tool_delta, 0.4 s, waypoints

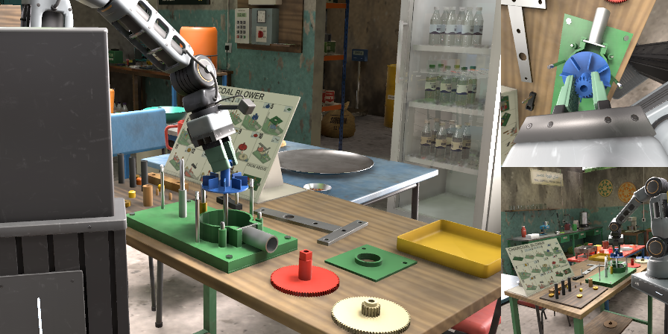R -50 297 1232, 34 93 -14, -38 0 -92, 24. Base. Camera 474, 0 24 97, 100 -1 0

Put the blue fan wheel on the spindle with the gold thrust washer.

R487499535500500500477 B500500500
